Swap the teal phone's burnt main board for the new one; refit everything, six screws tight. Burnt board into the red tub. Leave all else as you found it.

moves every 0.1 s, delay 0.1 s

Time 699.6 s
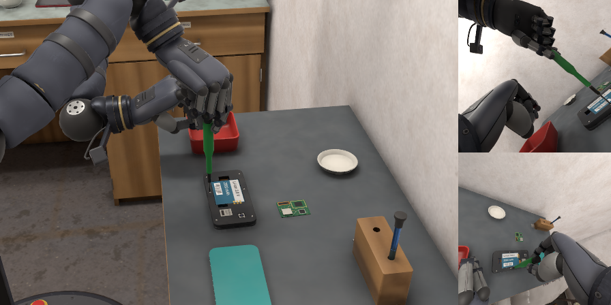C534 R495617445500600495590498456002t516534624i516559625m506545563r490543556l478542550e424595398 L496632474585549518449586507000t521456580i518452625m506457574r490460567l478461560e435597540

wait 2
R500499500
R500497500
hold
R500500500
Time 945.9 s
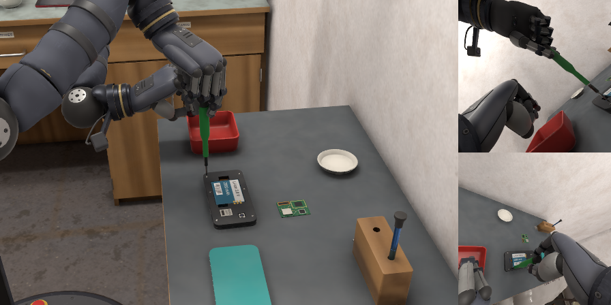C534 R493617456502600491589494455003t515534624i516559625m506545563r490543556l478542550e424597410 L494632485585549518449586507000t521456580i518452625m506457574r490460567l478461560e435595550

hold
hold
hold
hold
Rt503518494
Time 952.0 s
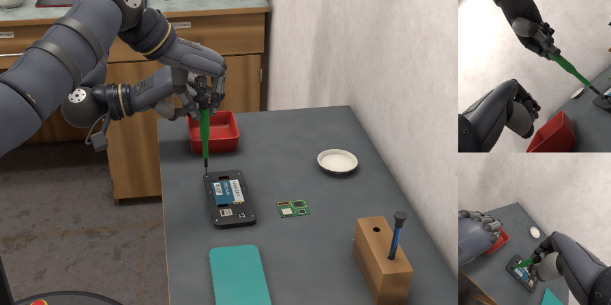C534 R493618456509599494593494537003t515534624i516559625m506545563r490543556l478542550e427587381 L494632485585549518449586507000t521456580i518452625m506457574r490460567l478461560e435595550

R499503500501496500500
hold
hold
R500501499
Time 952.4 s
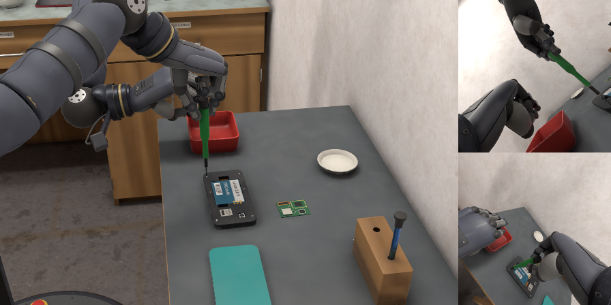C534 R493617456509599496589493545003t515534624i516559625m506545563r490543556l478542550e427585378 L494632485585549518449586507000t521456580i518452625m506457574r490460567l478461560e435595550

R500500499
R500498499
R500496500500501501500
R501496501500508501500
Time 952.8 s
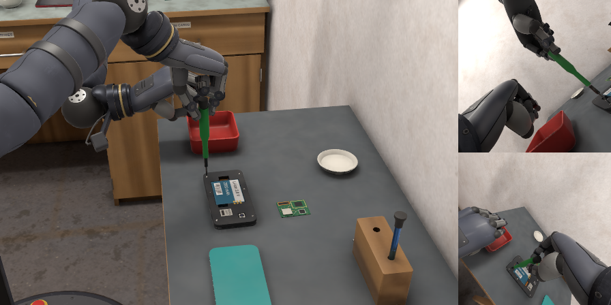C534 R493617456509600496589494545003t515534624i516559625m506545563r490543556l478542550e427585378 L494632485585549518449586507000t521456580i518452625m506457574r490460567l478461560e435595550

R501498502499518501500
R501500502499529501500
R501500501500537500500e495521543
R500500501500541500500
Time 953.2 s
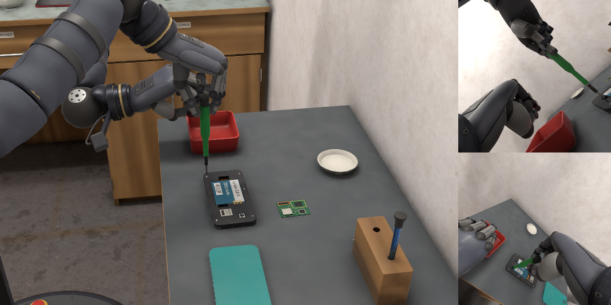C534 R493616456505600494599496515003t515534624i516559625m506545563r490543556l478542550e426590386 L494632485585549518449586507000t521456580i518452625m506457574r490460567l478461560e435595550

R500500501499541500500
R500500501499534500500
R500499500499525500500e502504529
R500500500499513500500
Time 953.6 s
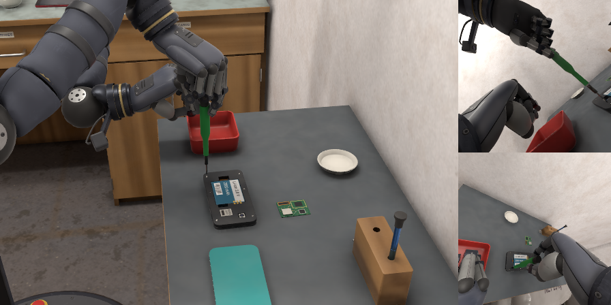C534 R493616456501600492593496462003t515534624i516559625m506545563r490543556l478542550e425597406 L494632485585549518449586507000t521456580i518452625m506457574r490460567l478461560e435595551

R500501500500504500500
R500501499500501500500
hold
hold
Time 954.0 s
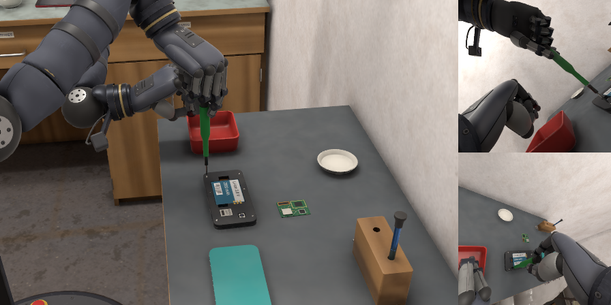C534 R493617456501600491589496455003t515534624i516559625m506545563r490543556l478542550e426597410 L494632485585549518449586507000t521456580i518452625m506457574r490460567l478461560e435595550

hold
R500501500
hold
R499502500
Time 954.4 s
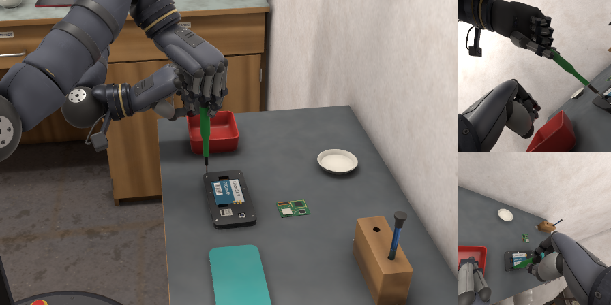C534 R493617456501600491589496455003t515534624i516559625m506545563r490543556l478542550e426597410 L494632485585549518449586507000t521456580i518452625m506457574r490460567l478461560e435595550

R499502500
R499502500
R500502500
hold
hold
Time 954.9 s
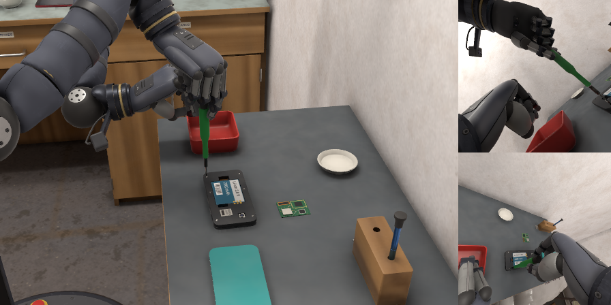C534 R493617456501600491589495455003t515534624i516559625m506545563r490543556l478542550e425597409 L494632485585549518449586507000t521456580i518452625m506457574r490460567l478461560e435595550

R500499500
R500497500
hold
R500500500
R500502500
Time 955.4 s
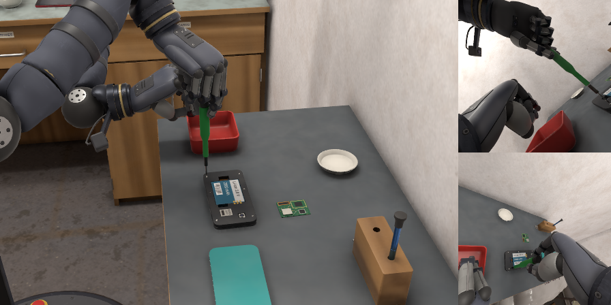C534 R493617456501600491589496455003t515534624i516559625m506545563r490543556l478542550e426597410 L494632485585549518449586507000t521456580i518452625m506457574r490460567l478461560e435595550

R500502500
R500502500
hold
hold
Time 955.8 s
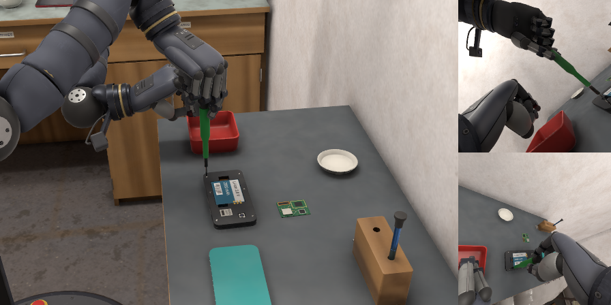C534 R493617456501600491589495455003t515534624i516559625m506545563r490543556l478542550e425597410 L494632485585549518449586507000t521456580i518452625m506457574r490460567l478461560e435595550

R500502500
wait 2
R499503499500499500500
R499503499500493500500
R499502499500485500500
R499503499500477500500
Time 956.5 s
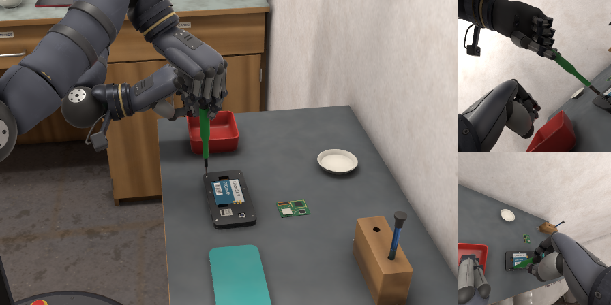C534 R493617456502600491592495462003t516534624i516559625m506545563r490543556l478542550e425597408 L494632485585549518449586507000t521456580i518452625m506457574r490460567l478461560e435595550

R500503499500470500500e502491461
R500502499500467501500
R500502499500467501500
R500503499500473500500
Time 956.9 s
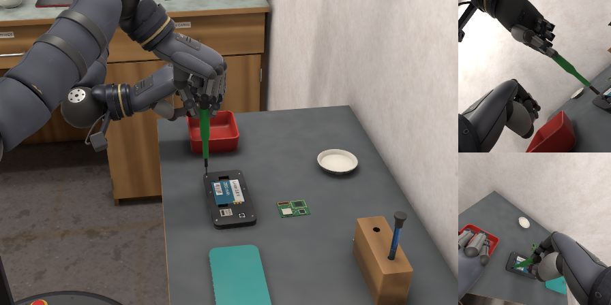C534 R493617456505600493599495509003t516534624i516559625m506545563r490543556l478542550e426592390 L494632485585549518449586507000t521456580i518452625m506457574r490460567l478461560e435595551

R500502499500480500500
R499502500500489500500
hold
hold
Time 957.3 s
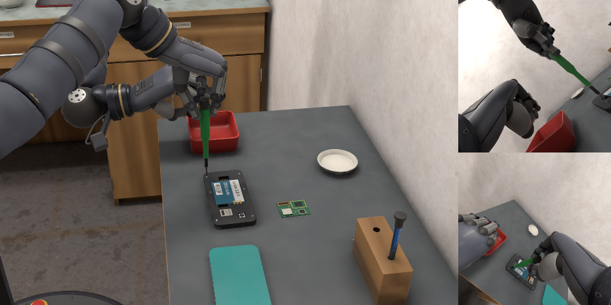C534 R493617456507600494596495528003t515534624i516559625m506545563r490543556l478542550e427589384 L494632485585549518449586507000t521456580i518452625m506457574r490460567l478461560e435595551

hold
R500503500500493501500
R500503500500485501500
R501503499500477500500e510481474
R500503499500470500500
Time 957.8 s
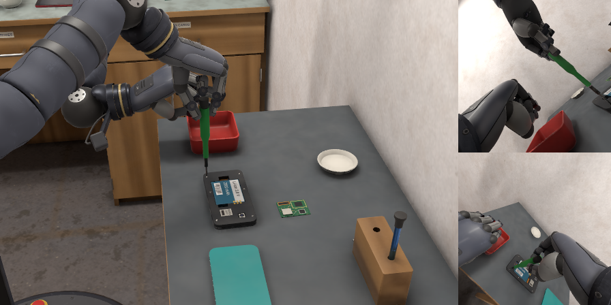C534 R493617456508600495591495541003t515534624i516559625m506545563r490543556l478542550e429585378 L494632485585549518449586507000t521456580i518452625m506457574r490460567l478461560e435595551

R500503498500467501500
R500503498500467501500
R501502499501473501500
R501502499501481501500
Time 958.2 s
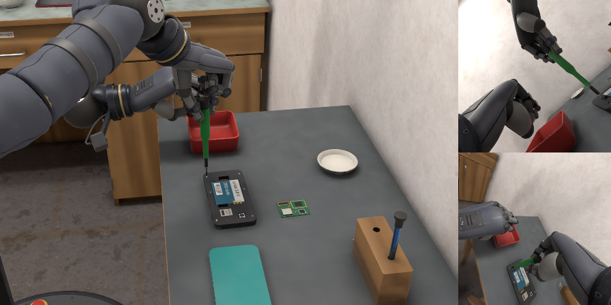C534 R493618456509600498567496574003t515534624i516559625m506545563r490543556l478542550e434576369 L494632485585549518449586507000t521456580i518452625m506457574r490460567l478461560e435595550

R500502500500490500500
R500502499500496500500
hold
hold
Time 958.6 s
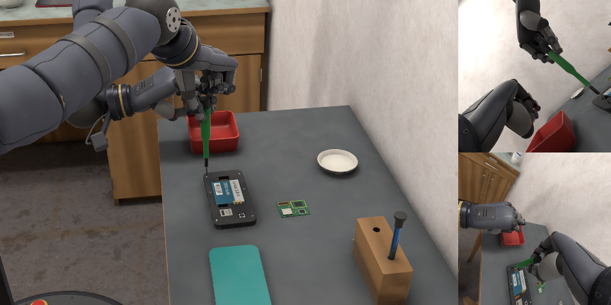C534 R494617456509600500552495585003t515534624i516559625m506545563r490543556l478542550e437572366 L494632485585549518449586507000t521456580i518452625m506457574r490460567l478461560e435595550

R500503500500493500500
R500503500500485500500
R500503500499477500500
R501503499499470501500
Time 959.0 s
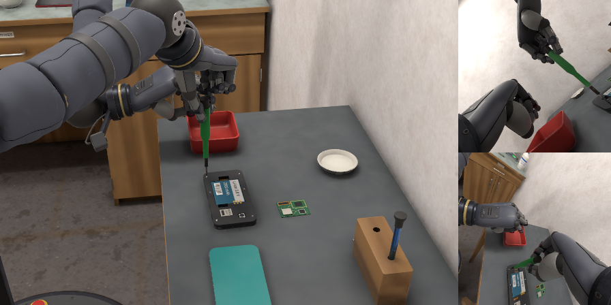C534 R493617456509600501543495590003t515534624i516559625m506545563r490543556l478542550e439570365 L494632485585549518449586507000t521456580i518452625m506457574r490460567l478461560e435595550

R501503499500467501500
R501502500500467501500
R500502500500473500500
R500502500501480500500
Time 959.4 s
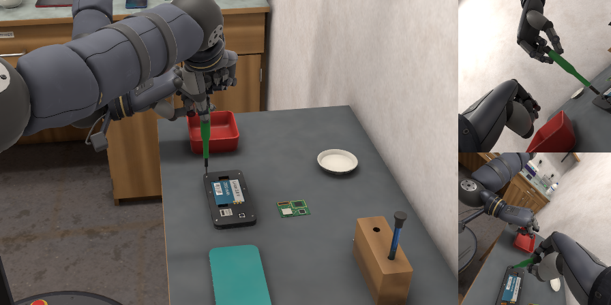C534 R494617456508600504499496600003t515534624i516559625m506545563r490543556l478542550e448563366 L494632485585549518449586507000t521456580i518452625m506457574r490460567l478461560e435595550

R499502500500489501500
hold
R500502499500499500500
hold
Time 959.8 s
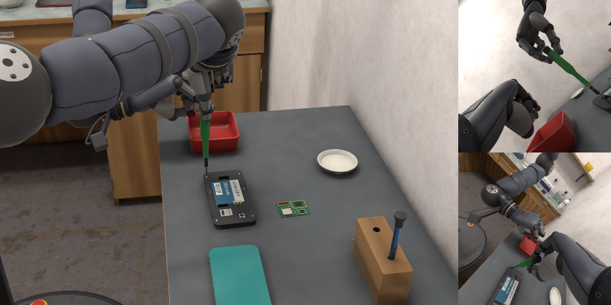C534 R494617456506600506481495598003t515534624i516559625m506545563r490543556l478542550e451563368 L494632485585549518449586507000t521456580i518452625m506457574r490460567l478461560e435595550

hold
R500503500500493500500
R500503500500485500500
R501503500499477500500
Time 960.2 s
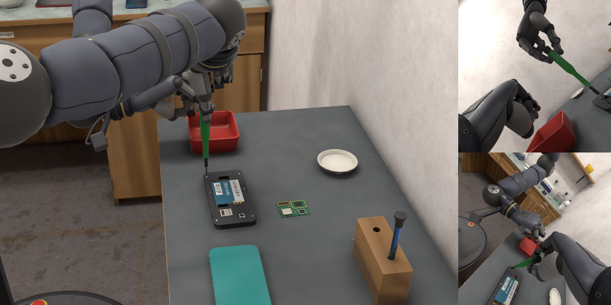C534 R494617456506600507474495596003t515534624i516559625m506545563r490543556l478542550e453563369 L494632485585549518449586507000t521456580i518452625m506457574r490460567l478461560e435595550

R501503500499470500500
R501503500499467500500
R500502500500467501500
R499502500500473501500
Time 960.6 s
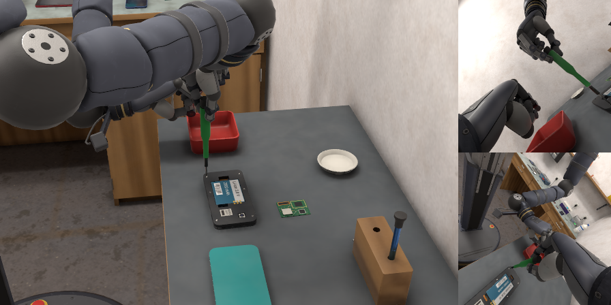C534 R494618456504600508441496581003t515534624i516559625m506545563r490543556l478542550e459562376 L494632485585549518449586507000t521456580i518452625m506457574r490460567l478461560e435595550

R500502500500480500500
R500502500499489500500
hold
hold
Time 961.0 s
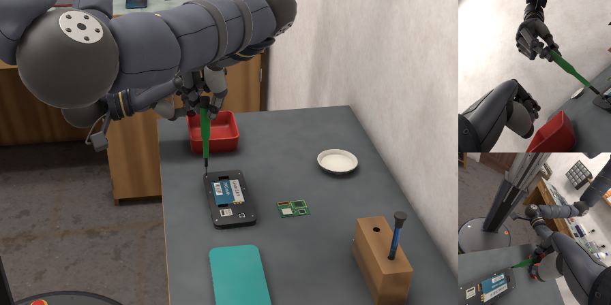C534 R494617457501600509420495560003t515534624i516559625m506545563r490543556l478542550e465561382 L494632485585549518449586507000t521456580i518452625m506457574r490460567l478461560e435595550

hold
R500501499
R500500499
R500499500
R500498500
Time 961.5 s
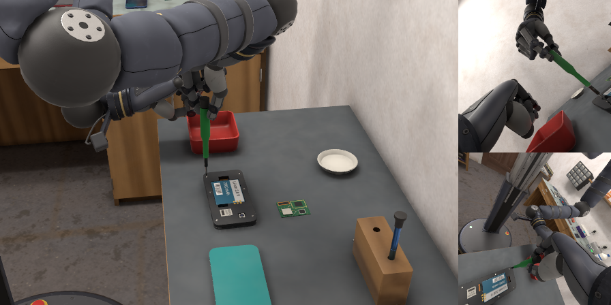C534 R494617456501600509420495560003t516534624i516559625m506545563r490543556l478542550e465561382 L494632485585549518449586507000t521456580i518452625m506457574r490460567l478461560e435595550

hold
hold
hold
hold
R500501500
